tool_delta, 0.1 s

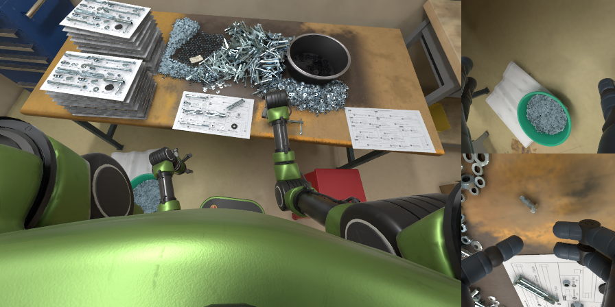R 183 735 522, -1 98 17, -24 17 -96, 28, tips 0 -23 130, 12 22 131, -12 22 131. L -261 893 301, -8 87 49, 57 45 -69, 126, tips 0 75 145, 12 -74 147, -12 -74 147. Camera 1533, 0 93 36, 100 0 0

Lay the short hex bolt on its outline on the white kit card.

R515491514485504489501t500500500i500500500m500500500 L500500500
